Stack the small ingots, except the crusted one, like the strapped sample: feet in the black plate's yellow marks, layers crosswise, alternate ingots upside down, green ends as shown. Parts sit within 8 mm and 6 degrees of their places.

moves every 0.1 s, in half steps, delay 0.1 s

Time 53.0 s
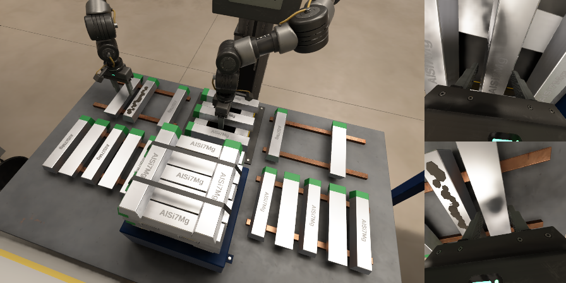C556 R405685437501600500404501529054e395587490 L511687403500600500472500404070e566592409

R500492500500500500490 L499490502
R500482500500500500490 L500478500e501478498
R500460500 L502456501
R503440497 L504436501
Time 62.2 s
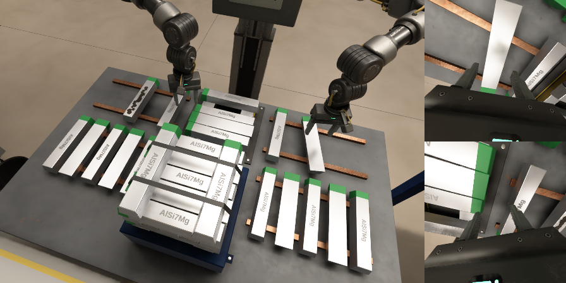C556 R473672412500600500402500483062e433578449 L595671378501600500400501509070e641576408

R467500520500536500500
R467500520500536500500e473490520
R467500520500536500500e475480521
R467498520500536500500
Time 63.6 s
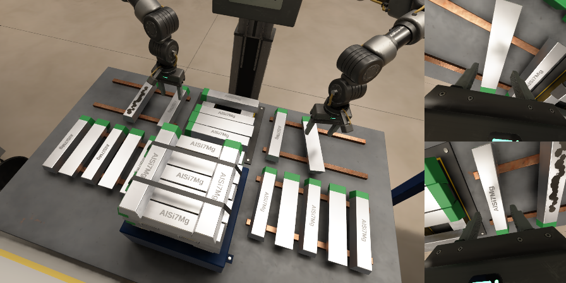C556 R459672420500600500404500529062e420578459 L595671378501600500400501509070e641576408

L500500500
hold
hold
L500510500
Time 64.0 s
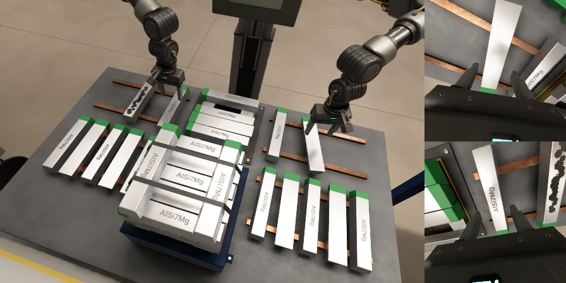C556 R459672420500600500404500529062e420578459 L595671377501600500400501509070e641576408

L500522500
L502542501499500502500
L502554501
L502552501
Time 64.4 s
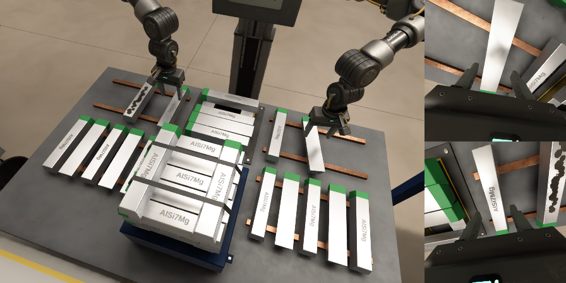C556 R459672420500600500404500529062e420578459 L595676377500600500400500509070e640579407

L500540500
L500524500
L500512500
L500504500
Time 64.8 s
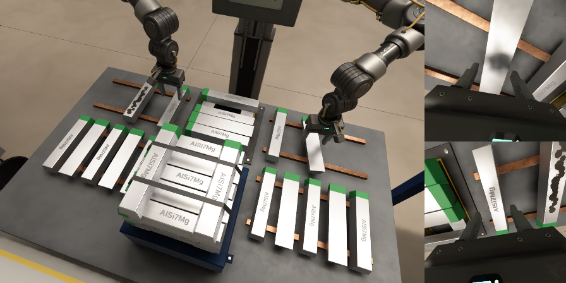C556 R459672420500600500404500529062e420578459 L595685377500600500400500509070e640585407

hold
hold
L500500500500498500460
L500498500500498500460
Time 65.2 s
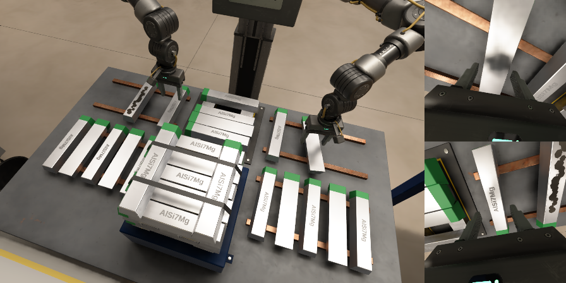C556 R459672420500600500404500529062e420578459 L595685377500600500400500508070e640585407

L500498500500500500460
L500500500500500500460
L499500502500500500460
L499500502500500500490
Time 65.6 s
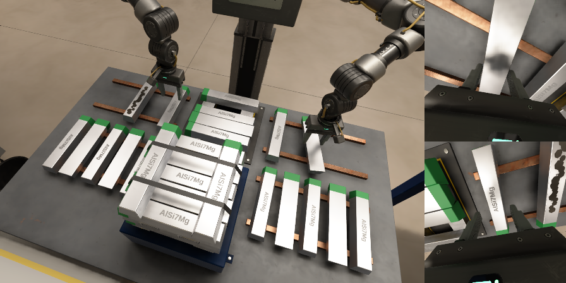C556 R459672420500600500404500529062e420578459 L595685377500600500400500508054e640585407

L499500502500500500490
L499492502500500500490
L499482502
L500460500
L496440500e502456505
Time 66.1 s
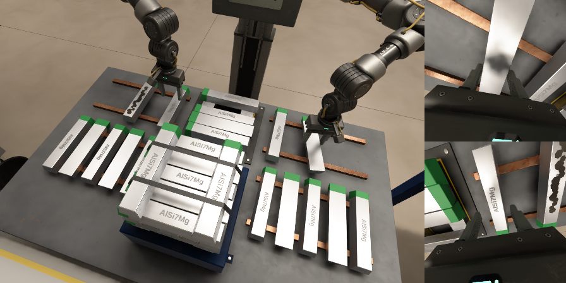C556 R459672420500600500404500529062e420578459 L596685378500600500400500508054e640585407

L483434504e495456502
L469436510498498499500
L447452516500488500500
L432472521500476500500
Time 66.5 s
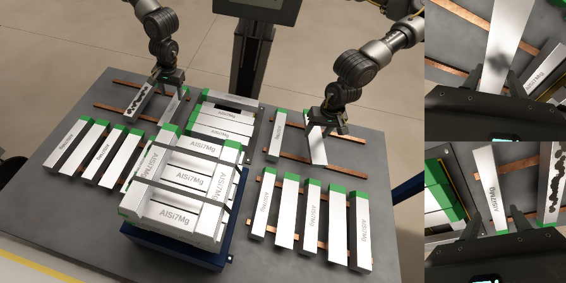C556 R459672420500600500404500529062e420577459 L593673378500600500400500507054e639577407

L422484524500468500500
L420484525500464500500
L422484526500462500500
L421484528500462500500
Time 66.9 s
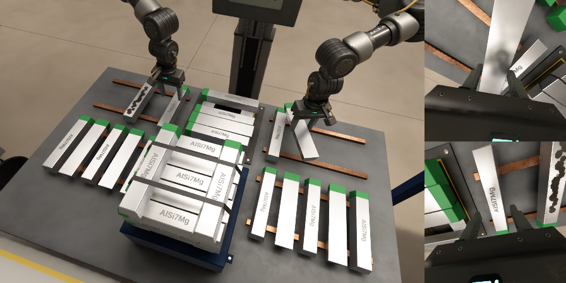C556 R459672420500600500404500529062e420578459 L578670383500600500401500485054e629577404

L420484530500462500500e433490490
L422484530500462500500e432476494
L424484531500462500500e433480496
L425486534500462500500e435494497
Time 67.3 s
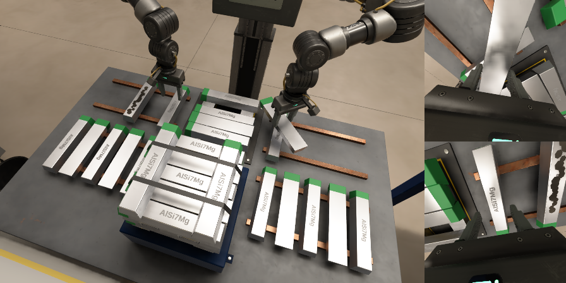C556 R459672420500600500404500529062e420577459 L562668388500600500409500458054e616576402

L426488536500462500500e436494499
L428488537499462502500e432482504
L428488539499462502500e429482507
L429490542500464500500e433494507
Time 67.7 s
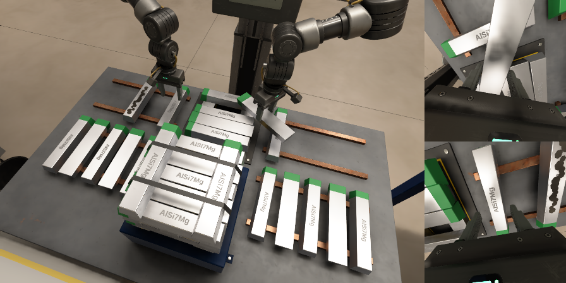C556 R459672420500600500404500529062e420578459 L546667395500600500425500433054e602574402

L428490543500462500500e435504508
L431492542500462500500e431496512
L430492544500462500500e427488517
L433492547500464500500e428492520
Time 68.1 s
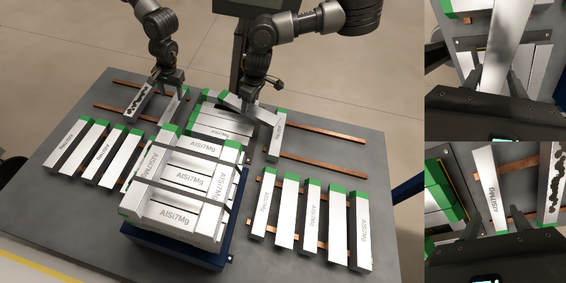C556 R459672420500600500404500529062e420577459 L531666404500600500447500415054e587574403

L436494546499468502500e437502519
L441498542499474502500e444508517
L459502529500484500500e459512512
L478504518e473508509
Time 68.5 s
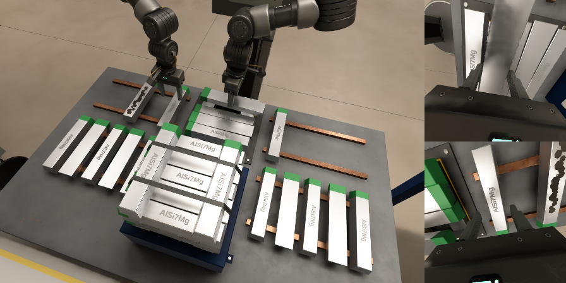C556 R458672420500600500404500529062e420578459 L518667413500600500469500405054e574574407

L493502508e490500505
Le497500501
hold
hold
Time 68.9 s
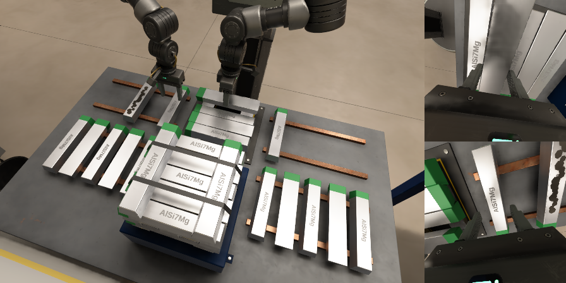C556 R459672420500600500404500529062e420578459 L515668415500600500471500404054e570576408

hold
R501508503 L499498502
R503520503 L501502503
R503540503 L501512503e501508498
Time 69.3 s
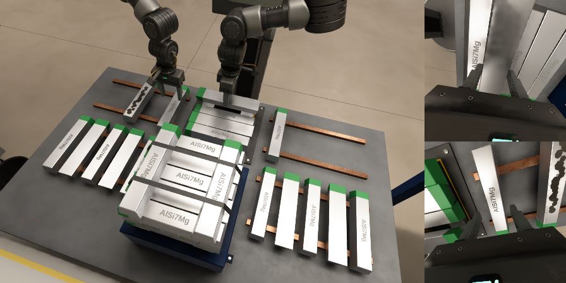C556 R459672420500600500404500529062e420578459 L514669415500600500471500404054e570576408

R503556503 L504520501500498500500e498512499
R501568503 L502524501e498514499
R499568502498500499500 L501522503e496516500
R501556503 L501514503e501512498
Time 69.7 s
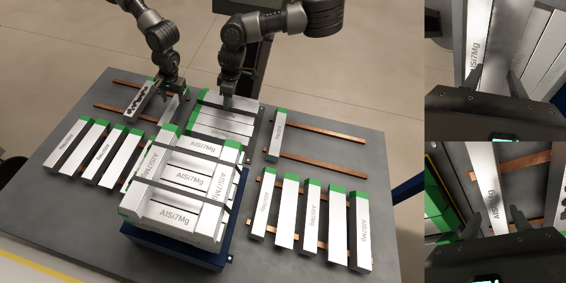C556 R459683420500600501404500529062e421585457 L515674415500600500472500404054e570579408

R501538503 L501506503e497506501
R501522503 L502500501e500502500
R501510503 L499498502
hold
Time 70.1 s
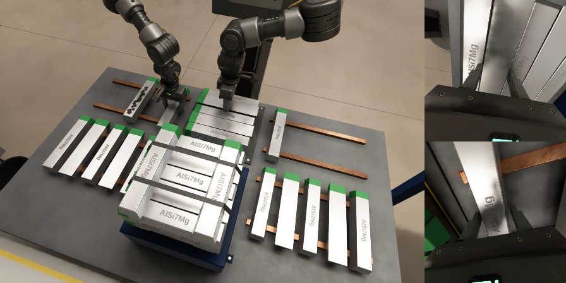C556 R459693420500600500404500529062e421592457 L515677415500600500472500404054e569582408

hold
hold
R500500500500500500460 L501502503500500500510
R500500500500500500460 L501502503499500502508
R502500501500500500460
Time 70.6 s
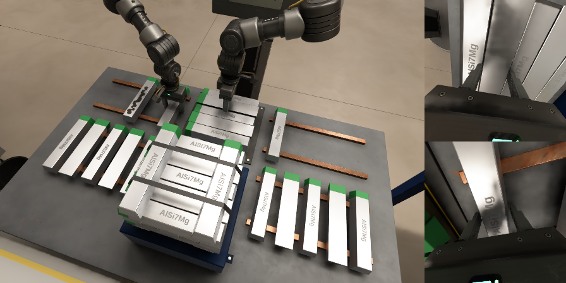C556 R459693420500600500404500529062e421592457 L515677415500600500472500404054e569582408

R502500501500500500460 L500502500500500500500
R502500501501500498490
R502500501501500498490
R502494501500500500490 L502496501
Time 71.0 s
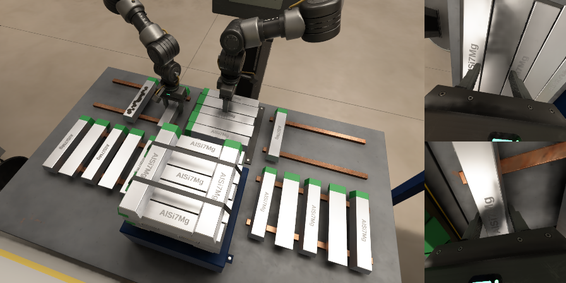C556 R459693420500600500404500529054e421592457 L515677415500600500472500404062e570582408

R502488501 L503486499
R500470500 L513476494500502500500
R500446500 L526470488500504500500
R507430498 L538476484500512500500e536470490
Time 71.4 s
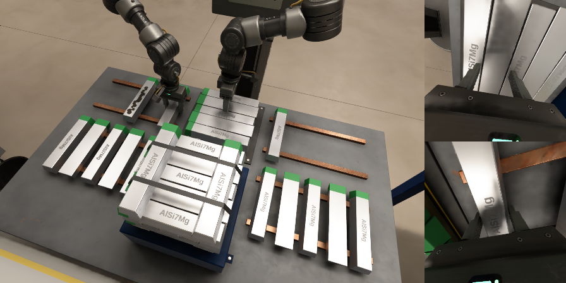C556 R459692420501600500404500529054e421591457 L515675414500600500471500404062e571580407

R517424496 L543488482500526500500
R534432489 L541496481500536500500
R552444481 L541500481500538500500
R573456476e555476463 L539500483500538500500
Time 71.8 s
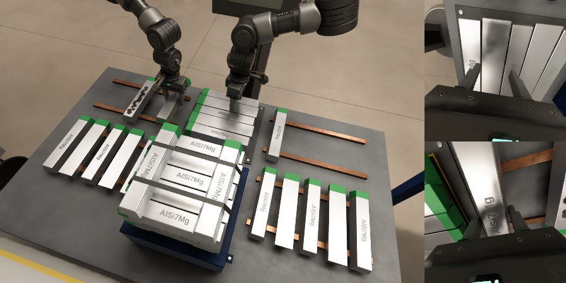C556 R462678419501600500404501529054e422583457 L523672411500600500456500410062e578576405

R590460470e570476456 L539498483500540500500
R595468470e576480456 L539498483500540500500
R587480473e570490462 L539498483500538500500
R563492479e553500473 L539500483500538500500
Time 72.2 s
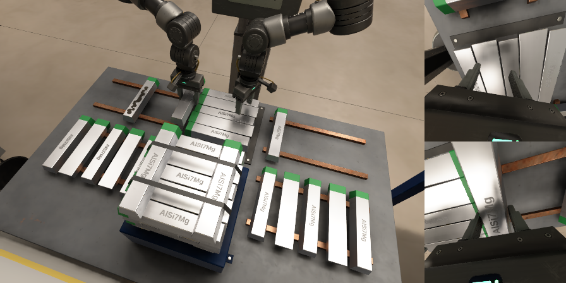C556 R479672414500600500404500529054e435579448 L531672407500600500433500426062e585574404

R537502488e532506484 L537498482500538500500
R515506495e518506492 L536500484500540500500
Re505502498 L536498484500540500500
L538498484500538500500
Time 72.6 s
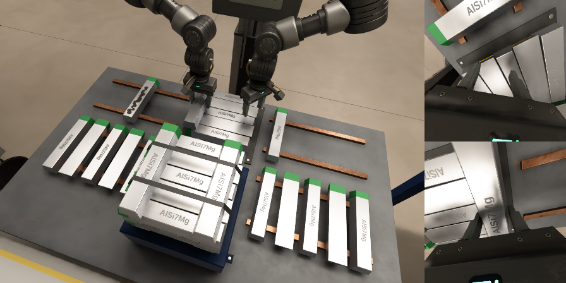C556 R488673410500600500404500529054e443580444 L539672403500600500415500447062e592571403

R501492503 L539498483500538500500
L537498482499538502500
L539498483500538500500
L538498484500538500500
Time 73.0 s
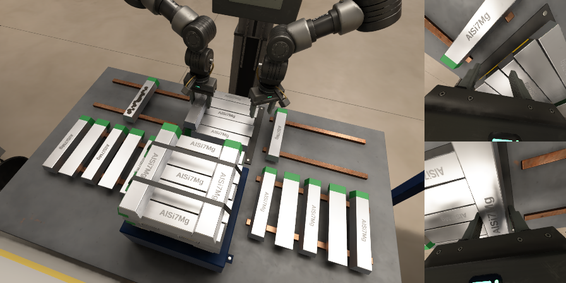C556 R488673410500600500404500529054e443580444 L546672399500600501404500473062e599570403

L538500484500540500500
L536500484500540500500
L537498482498540499500
L539498483497538501500
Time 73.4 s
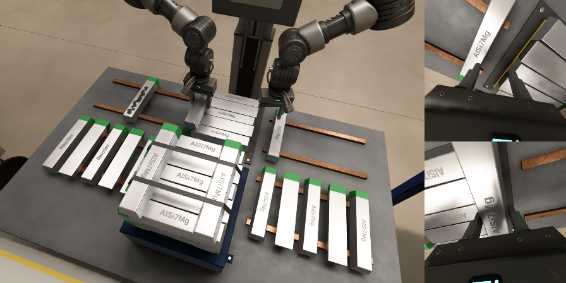C556 R488673410500600500404500529054e443580444 L554672395500600501400500502062e605568403

L541498481499536502500e538502501
L538500484500528500500e536506501
L531500486e528508500
L520498493500504500500
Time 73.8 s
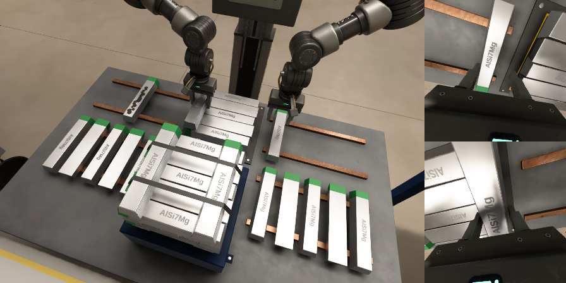C556 R488673410500600500404500529054e443580444 L562672391500600500404500526062e613568403

L510498497
hold
hold
hold
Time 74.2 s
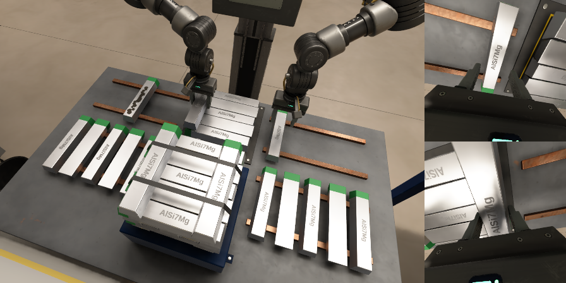C556 R488673410500600500404500529054e443580444 L565672390500600500404499528062e615569403

hold
hold
R501492503
hold
L501498503
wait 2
R501494503 L499508502
R502498501 L499520502
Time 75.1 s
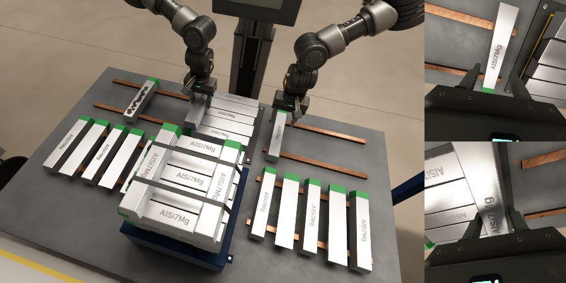C556 R488673410500600500404500529054e443580444 L565672390500600500404500528062e615568403

R500504500 L499540502500502500500
R500508500 L502556501
R500508500 L502568501499502497500
R502506501 L500570500e495566492
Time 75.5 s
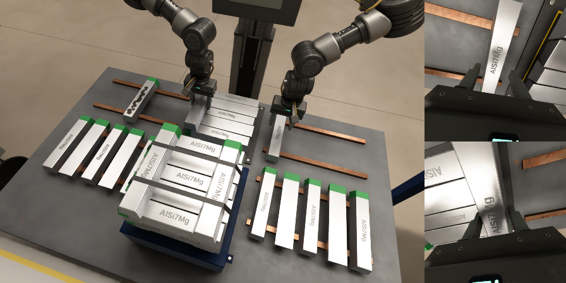C556 R488675410500600500404500529054e443581444 L565679390500600501404500529062e614574402

R501502503 L499556502
R501500503 L501540503
L499520502499500502500
R499496502 L501512503
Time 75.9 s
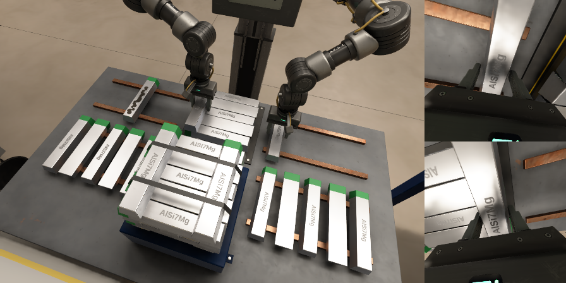C556 R488677410500600500404500529054e443583444 L565691390501600500404501529062e612585401

hold
hold
R502500501500498500510 L500498500500500500460
R502500501500498500508 L499498502500500500460
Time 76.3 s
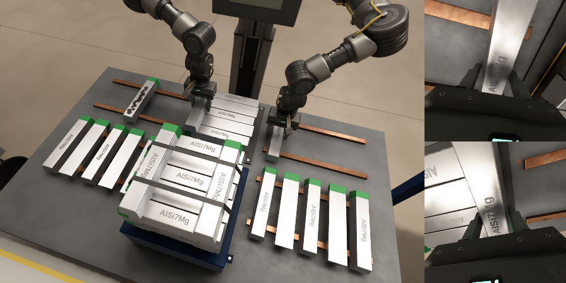C556 R488677410501600500404501529054e443583444 L565693390500600500404500529062e612586401

L501500503500500500460
L502500501500500500460
R499500502 L500500500500500500490
R499492502 L500492500500500500490
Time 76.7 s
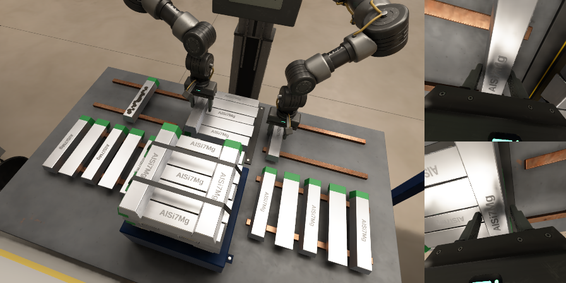C556 R489677410501600500404501528062e444583444 L565693390500600500404500529054e612586400

R499480502 L500482500500500500490
R500462500e501468503 L500462500
R497448501e502448505 L499442504
R490446498e502444507 L494428517
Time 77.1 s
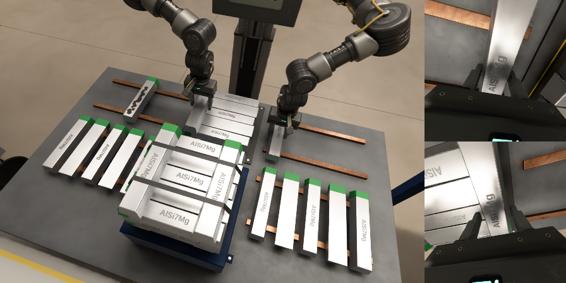C556 R488673410501600500404500528062e443580444 L565690390501600500404500529054e613584401

R481458493e496456509 L491432531
R467476481 L484446554
R450494473 L477462577
R431506468 L471468594
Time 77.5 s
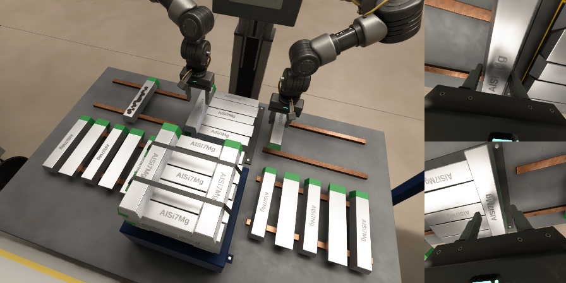C556 R485665408501600500404501528062e442571446 L563678396500600500404500529054e614576402

R417512466 L467466603
R407516469 L465464609500500500500e450478502
R409520476 L468464608e438474506
R417522482 L467466609e426472508
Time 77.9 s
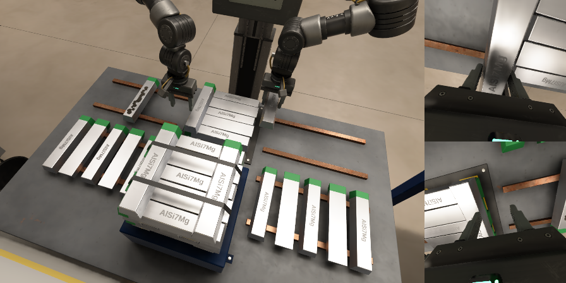C556 R469667401501600500404501528062e437573448 L557672416500600499404500529054e607572402

R434520488 L471468605e420472513
R455512494 L474472593e422476515
R473508498 L479480578e432484515
R487502500 L487490553e450492513
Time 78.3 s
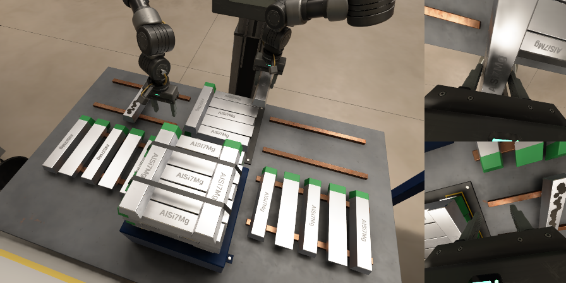C556 R455671398501600500404501528062e433576450 L551667437500600499404500528054e592567404

L493498529e469498510
L495498513e486500503
Le495500502
L499494502
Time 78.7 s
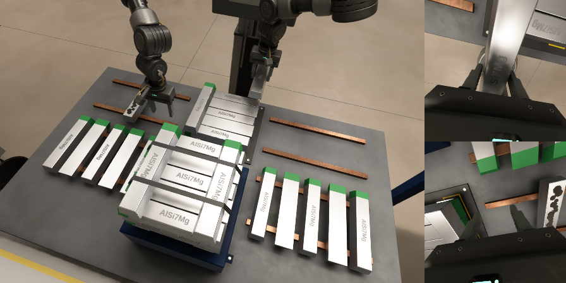C556 R453671398501600500404501528062e432576450 L549667444500600500404501529054e584567405

R499500502 Le502496501
Le499492504
hold
hold
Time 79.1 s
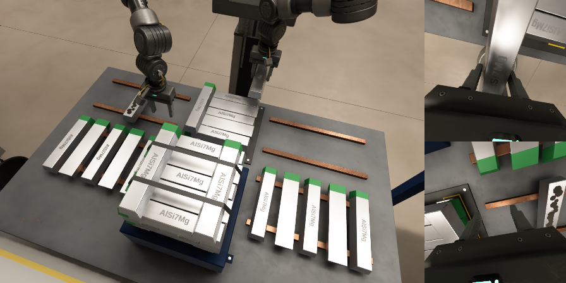C556 R453672398501600500404501528062e432576450 L549667444500600500404500529054e584567405

B503500500
B513500500
B527500500
B539500499
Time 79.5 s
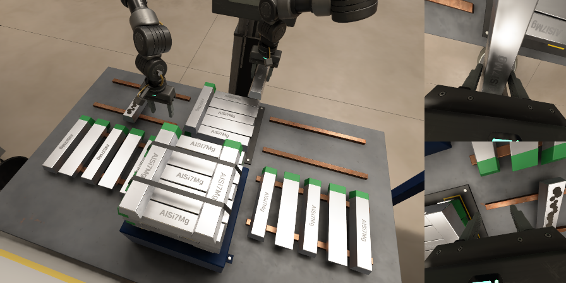C556 R452671396500600500404501528062e432576448 L548666443500600499404500529054e583567403

B549500499
B556500499
B558500499
L501494503 B556500498
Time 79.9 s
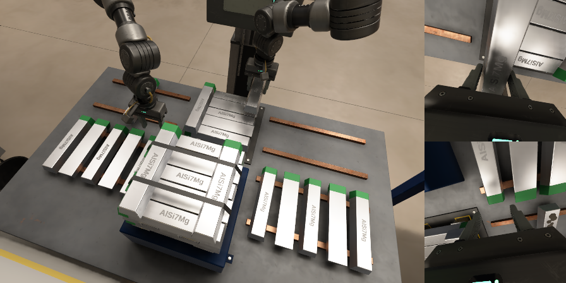C556 R446672376501600500404501528062e426576429 L542667422500600500404500529054e577567384

B550500498
B541500499
B530500499
B517500500
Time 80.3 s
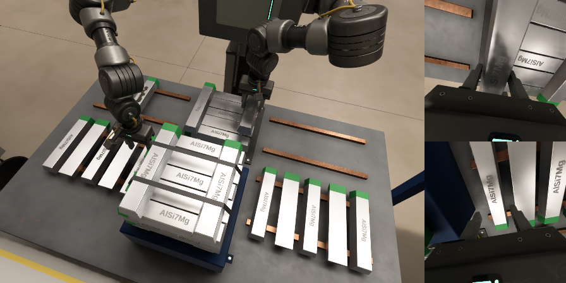C556 R440672355501600500404501529062e419576408 L536667401500600500404500529054e571567362

hold
hold
hold
hold
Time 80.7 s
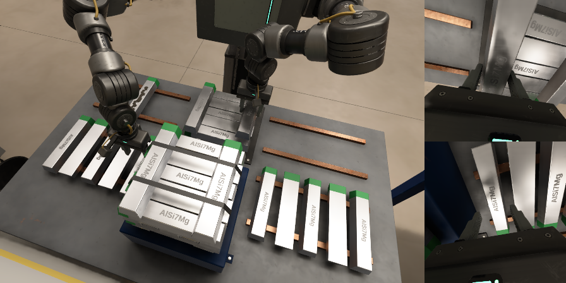C556 R438672351501600500404501529062e418576404 L535667397500600500404500529054e570567358

hold
hold
hold
hold
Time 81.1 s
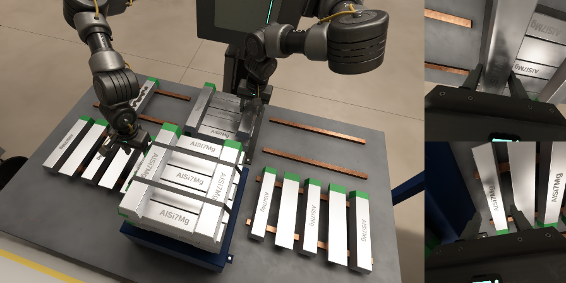C556 R438672351501600500404501529062e418576404 L535667397500600500404500529054e570567358

hold
hold
hold
hold
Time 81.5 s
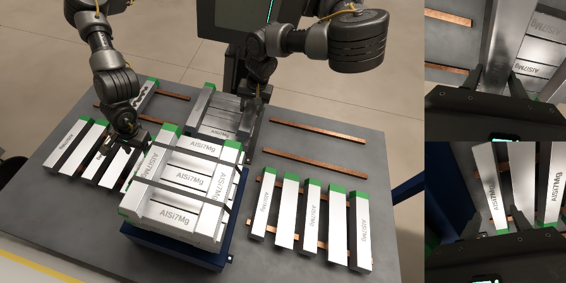C556 R439671351501600500404501528062e418576404 L535667397500600500404500529054e570567358

R500508500 L500498500
R500520500 L500504500
R500540500 L499516497
R499556497 L498524495500498500500
